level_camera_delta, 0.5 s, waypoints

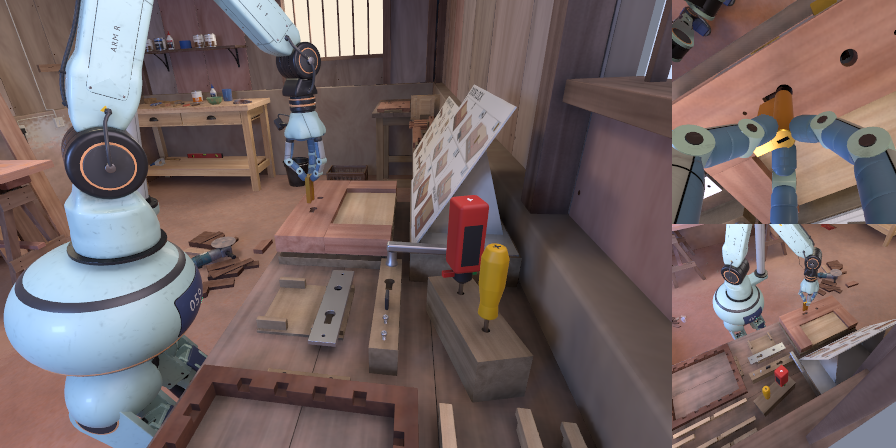R -79 258 855, 1 100 0, 94 -1 33, 10, tips 0 -14 145, 11 7 145, -11 6 146. Base. Camera 417, -2 42 91, 100 6 0

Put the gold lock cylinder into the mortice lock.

R502508500498501498498t500518489i476487483m525485481 B500500500
